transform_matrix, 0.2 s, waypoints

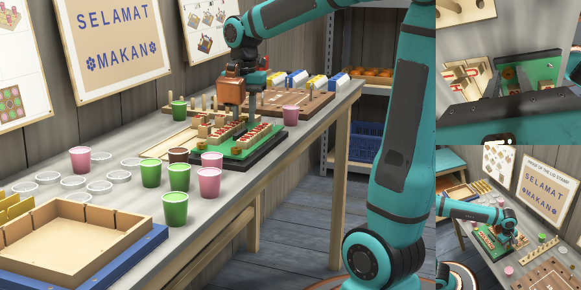R 462 -223 49, 0 0 -100, -100 -1 0, 33. Camera -34 1165 455, 36 -88 -31, -93 -38 -1
matrix: 0.011 -1.000 -0.001 0.462 -1.000 -0.011 -0.004 -0.223 0.004 0.001 -1.000 0.049; gripper: 0.033

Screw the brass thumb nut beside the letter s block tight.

matrix: 0.554 -0.833 0.000 0.462 -0.833 -0.554 -0.003 -0.223 0.003 0.002 -1.000 0.049
